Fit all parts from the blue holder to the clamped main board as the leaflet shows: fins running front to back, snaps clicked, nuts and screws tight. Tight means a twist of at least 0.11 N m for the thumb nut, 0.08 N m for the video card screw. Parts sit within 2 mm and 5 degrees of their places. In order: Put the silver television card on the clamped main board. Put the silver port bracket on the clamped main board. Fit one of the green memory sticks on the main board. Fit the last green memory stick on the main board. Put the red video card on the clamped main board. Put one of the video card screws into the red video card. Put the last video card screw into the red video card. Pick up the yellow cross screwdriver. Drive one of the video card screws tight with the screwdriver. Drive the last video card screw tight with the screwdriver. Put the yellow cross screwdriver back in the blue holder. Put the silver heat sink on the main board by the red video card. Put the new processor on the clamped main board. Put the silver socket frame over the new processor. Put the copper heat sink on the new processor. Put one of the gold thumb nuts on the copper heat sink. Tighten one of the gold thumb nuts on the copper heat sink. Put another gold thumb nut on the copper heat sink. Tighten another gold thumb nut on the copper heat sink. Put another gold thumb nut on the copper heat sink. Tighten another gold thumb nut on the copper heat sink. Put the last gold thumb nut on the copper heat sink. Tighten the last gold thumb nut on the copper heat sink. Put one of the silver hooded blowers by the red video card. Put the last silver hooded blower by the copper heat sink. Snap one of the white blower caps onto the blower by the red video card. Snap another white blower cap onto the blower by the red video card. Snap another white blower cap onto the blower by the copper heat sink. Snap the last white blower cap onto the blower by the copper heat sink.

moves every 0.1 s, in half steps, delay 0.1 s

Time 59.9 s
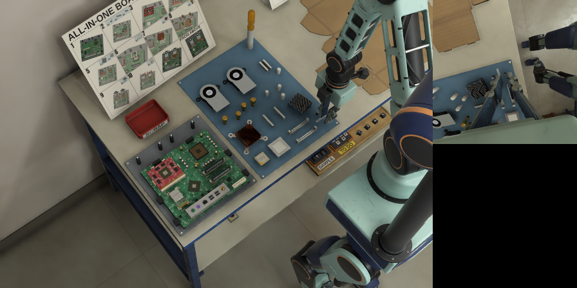C563 R573874462500600500560500420014e582718447

hold
R500500500
hold
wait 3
R500510500
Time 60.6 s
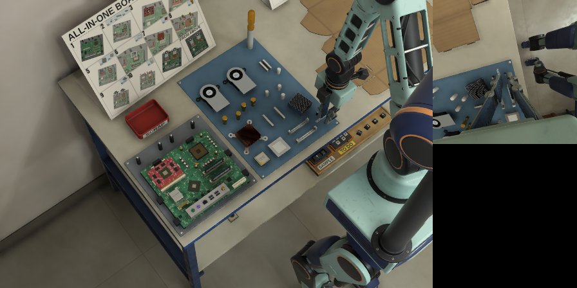C563 R573874462500600500560500420014e582718447

R500518497499498498500
R500518497
R500512500
R500506500
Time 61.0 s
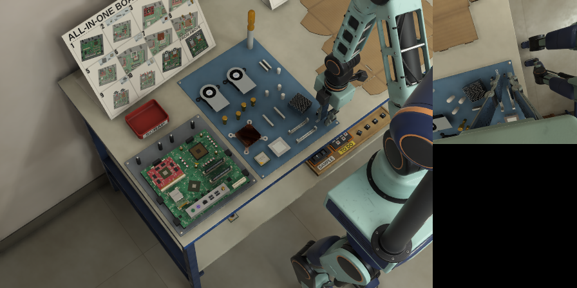C563 R573877462501600499561499421014e580720449

hold
hold
R500500500500500500486
hold
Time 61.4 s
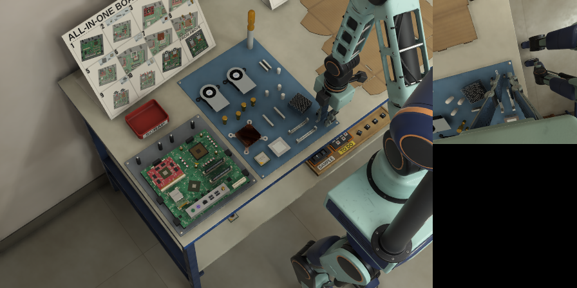C563 R573877462501600499561499421014e579721450

hold
hold
hold
hold
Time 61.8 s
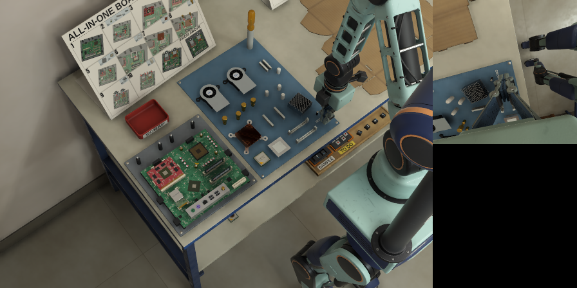C563 R573877462501600499561499421000e579721449

hold
hold
R500502500500500500510
R500502500500500500508
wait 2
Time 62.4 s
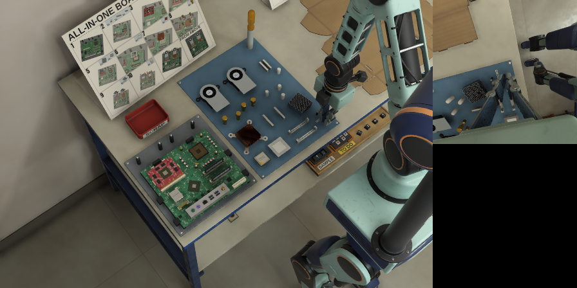C563 R573877461501600499561499421013e579721449

R500498500
R500488500
R500484500
R500486500
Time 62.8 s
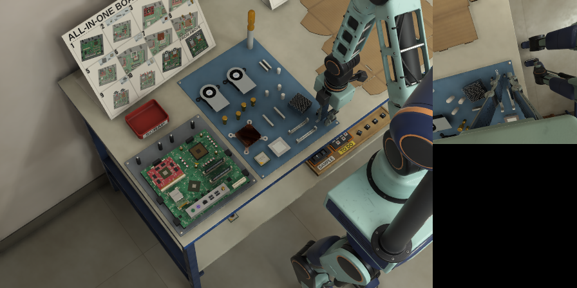C563 R573876462501600499561499421014e580720449

R498492501
R498494501
hold
hold
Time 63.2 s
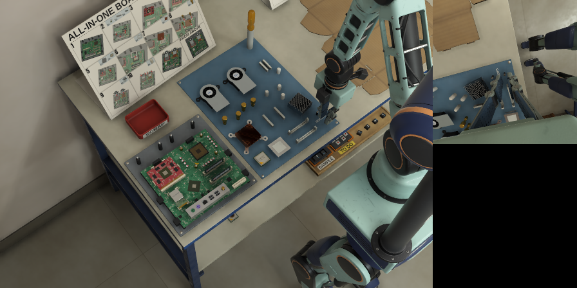C563 R573874462501600499561499421014e581718447

hold
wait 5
R502512499
R502522499
R500520500
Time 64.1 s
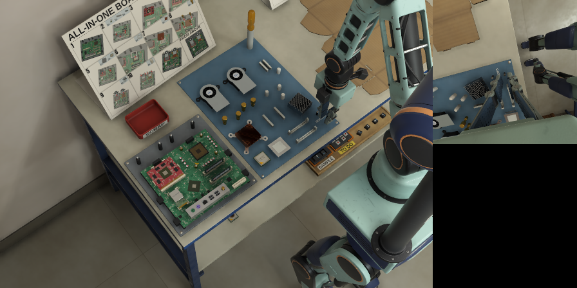C563 R573875461501600499561499421014e581719448

R500512500
R500506500
hold
hold
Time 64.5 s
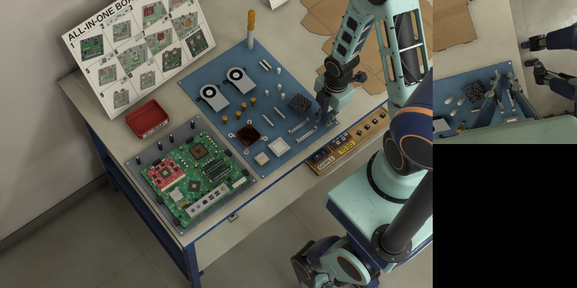C563 R573878461501600499561499421014e579721450

R500500500500500500486
hold
hold
R502500499
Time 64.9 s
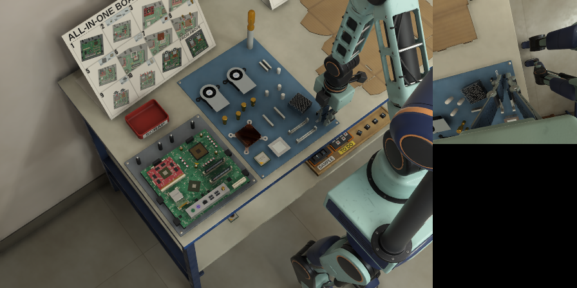C563 R573878462501600499561499421005e579721450

hold
hold
hold
hold
R502482499
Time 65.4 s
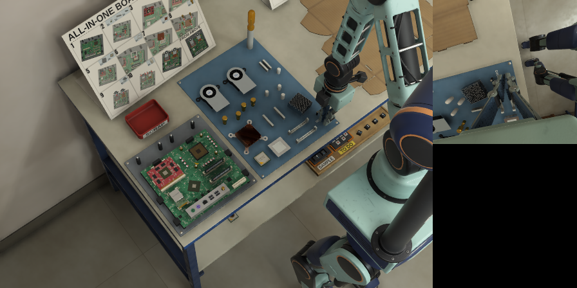C563 R573878462501600499561499421004e579721450

R499462498
R486444495
R470438490e513456445
R440452481e485468448
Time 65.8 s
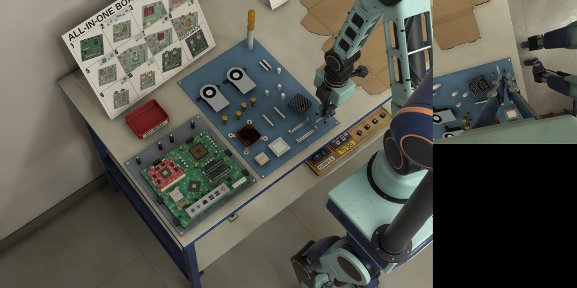C563 R571869461501600500561499421004e583716444

R412476472e458488462
R399492467e442502471
R395498465498500501500e439506476
R394500463e440510478
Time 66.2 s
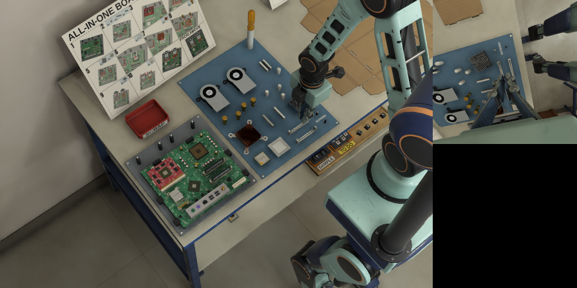C563 R552863455502600500561499421004e575711434

R394502463
R395502465
R395500465
R399500464
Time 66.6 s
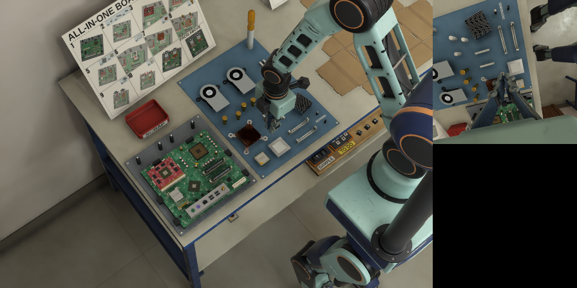C563 R529864447502600499561498421004e562714429

R398500465
R395502465
R398502465
R395500465
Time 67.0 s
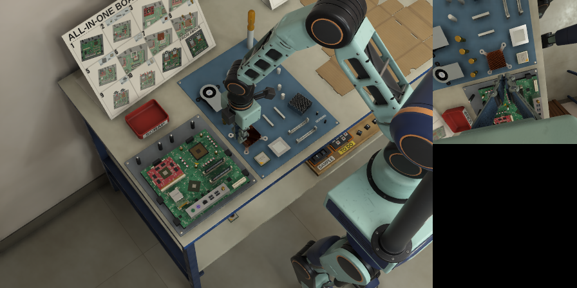C563 R507864440502600499561499421004e550719424

R395500465
R400500466
R398500465
R398500465
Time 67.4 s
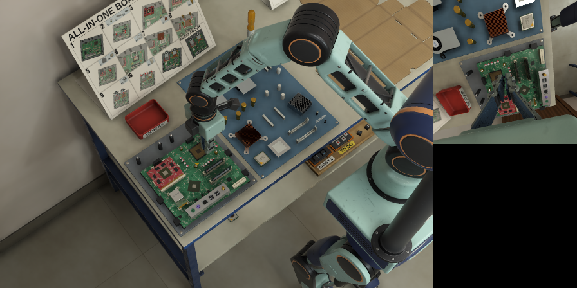C563 R484864432502600500561499421004e539726419

R398502465
R400502466
R400502466
R404506468
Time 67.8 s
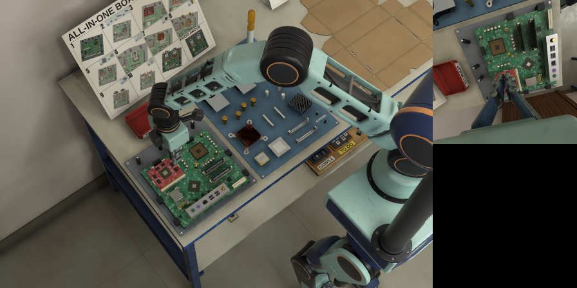C563 R461864425502600500561499421004e529737415

R417516471
R444532480
R470542490
R488534497
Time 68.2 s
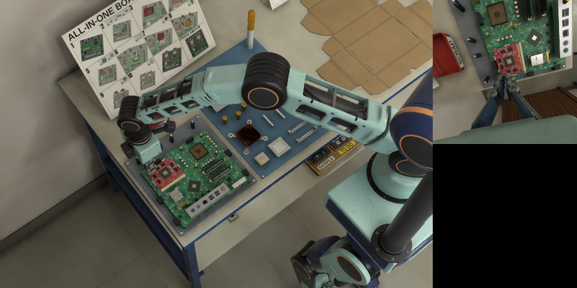C563 R446869419502600500561499421004e519752411

R496520501
R498510501
R500506500
hold
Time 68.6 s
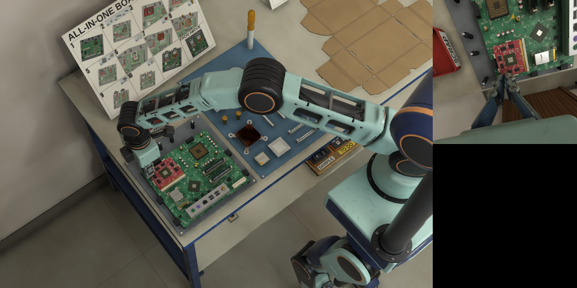C563 R445873419501600500561499421004e518757411

hold
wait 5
R498502504
R498504507
R498504507
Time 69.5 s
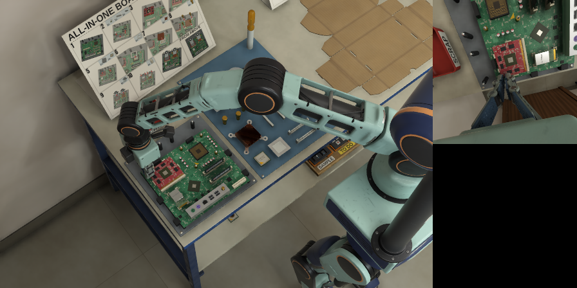C563 R445873419501600500561499421004e518757411

hold
R500500500
hold
hold
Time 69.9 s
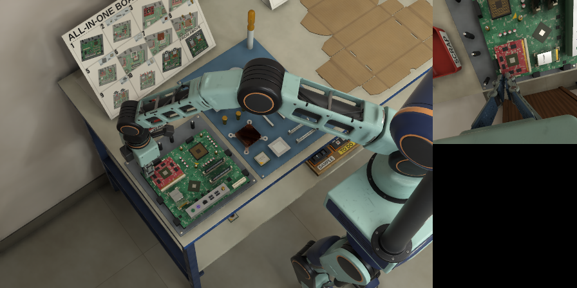C563 R444874420501600500561499420004e517758411

hold
R500502500502500499500
hold
R499506498
R500506500
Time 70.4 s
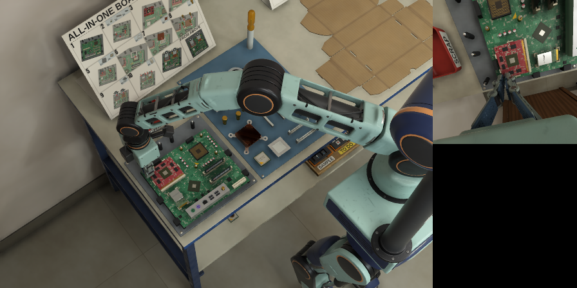C563 R444874420502600501561500420004e517758411

hold
R500502500
hold
hold
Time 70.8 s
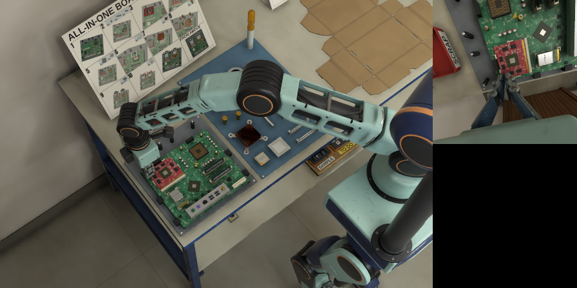C563 R444875420501600501561500420004e517759411

R500500500500500500510
R500500500500500500507
hold
hold
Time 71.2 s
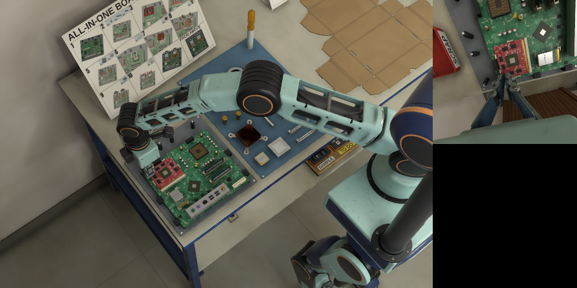C563 R444875420502600500561499421010e517759411

R502498499
R502482499
R504464502500502500500e508472491
R520452510500516500500
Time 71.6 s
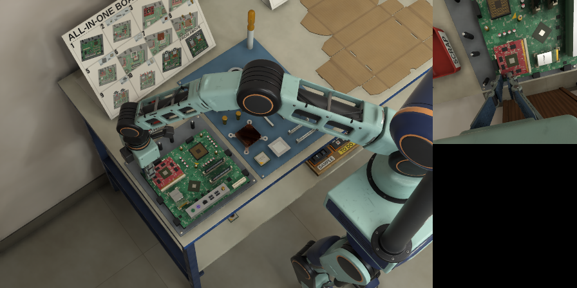C563 R445874420502600500561499421013e517758411

R542452518500532500500
R569466530500550500500
R589484537500564500500
R597496541500572500500
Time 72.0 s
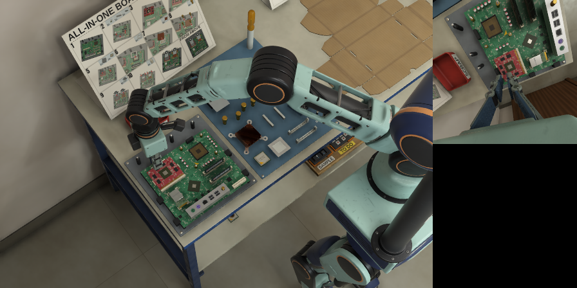C563 R454864424501600500541500409013e523744410

R597498541499572498500
R600500541499572498500
R599500540500570497500
R600500541500572497500
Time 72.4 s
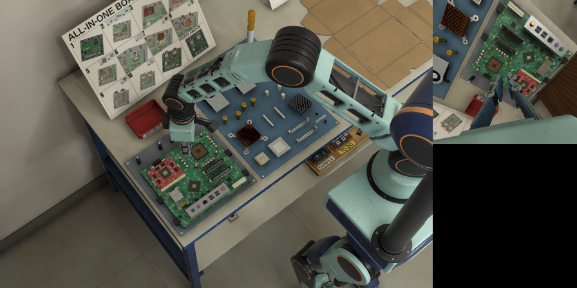C563 R475864432500600500488500401013e532731411

R597498541499572498500
R596498542499570498500
R600500544502572499500
R600500541502572499500
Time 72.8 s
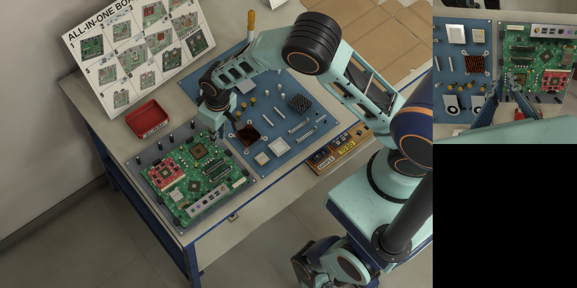C563 R497864441500600499437500422013e540723413

R599500540500572497500
R600500541499572498500
R597500541499570498500
R597500541500570497500
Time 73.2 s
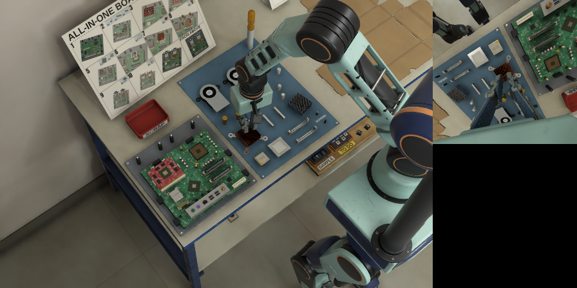C563 R519864450500600499405500467013e547718416

R600500541502572499500
R600500541502570499500e524492522
R599500540499570498500e523496523
R602500540499572498500e525498529
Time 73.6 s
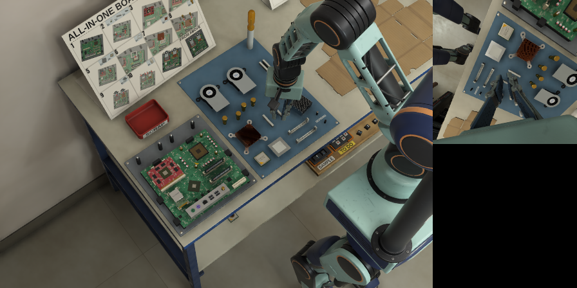C563 R540864459500600499402500521013e553716421

R599500540502570499500e526500533
R589508537502562499500
R576520530500552497500
R549536518499534498500
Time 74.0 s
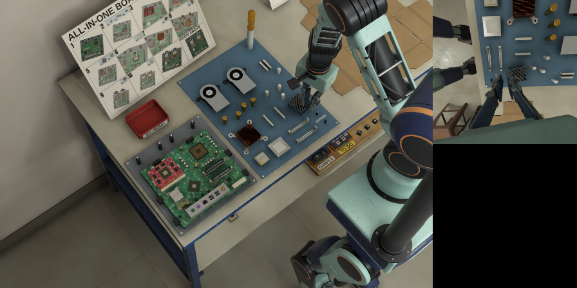C563 R561864467500600499426500567013e559716429

R526546510500520500500
R511536504
R503520500
R499508498
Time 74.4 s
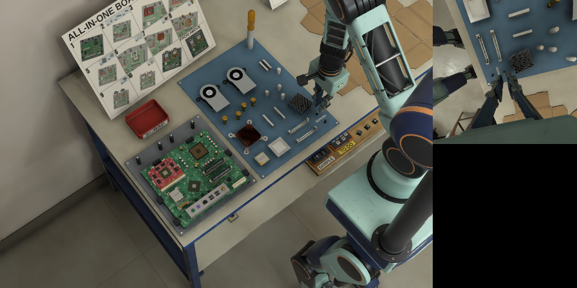C563 R568873470500600498439501579013e561721439

R500504500
R500502500
hold
hold
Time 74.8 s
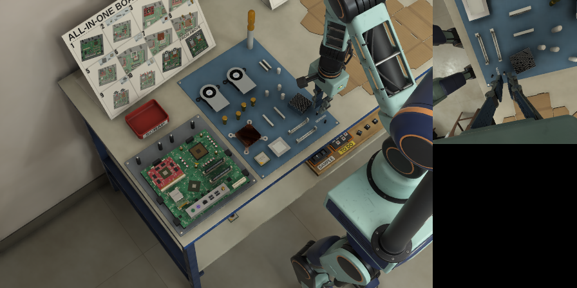C563 R568874470500600499439501579013e561722441

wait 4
R499512498500502500500
R499522498
R499520498
R500514497
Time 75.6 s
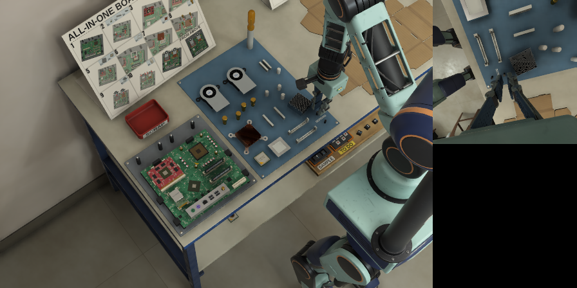C563 R568876470500600499439501579013e562724443

hold
hold
hold
R500500500500500500487
hold
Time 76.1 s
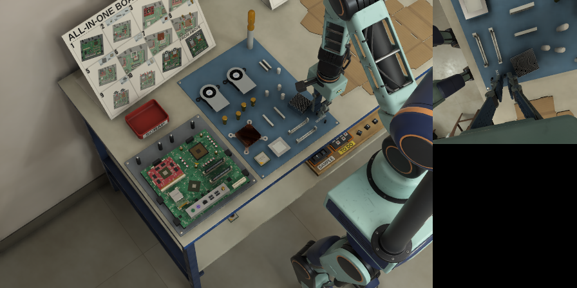C563 R568878469500600499439501579013e562725444

hold
hold
hold
hold
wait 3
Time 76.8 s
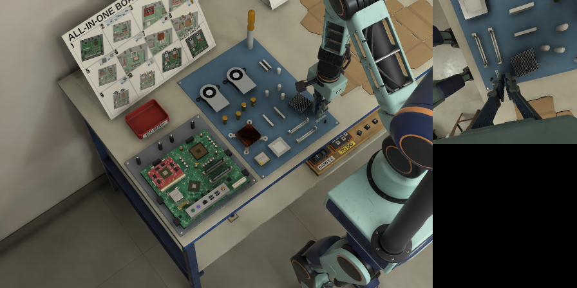C563 R568878470500600499439501579005e562725445

hold
hold
hold
R500484500
R497466500
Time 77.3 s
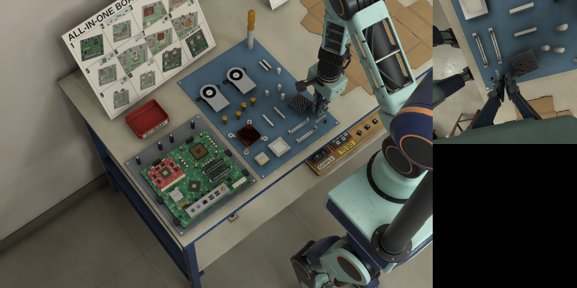C563 R568877469500600499439501579004e562724444

R489448496
R475440491
R448454482
R421474473
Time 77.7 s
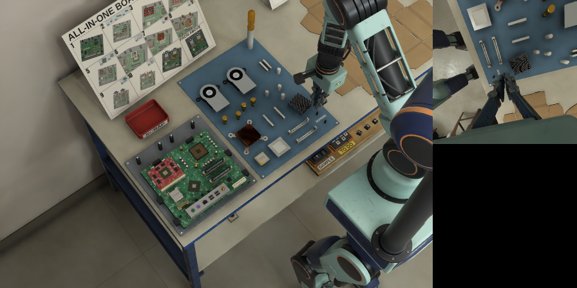C563 R564866468500600499439501580004e560718434

R404490468500500500500
R402498464
R399500464
R401500463
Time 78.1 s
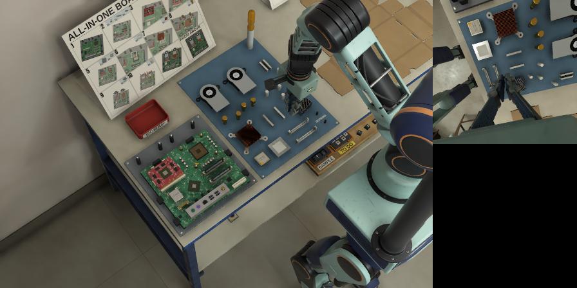C563 R544864461501600499440501580004e550718420

R399500464
R399502464
R402500464
R404500463
